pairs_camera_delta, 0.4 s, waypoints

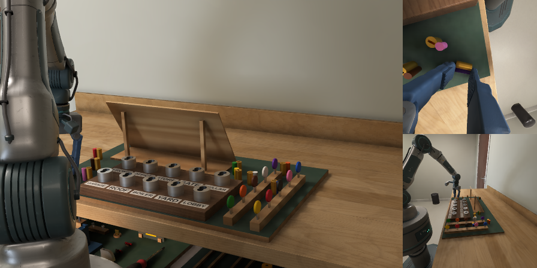R -363 95 1303, -7 97 23, -88 5 -48, 32. Camera 498, -5 -95 -30

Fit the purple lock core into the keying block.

position x=+0 y=-23 z=-6 rotation rx=+2.6 ry=+7.8 rz=-1.6
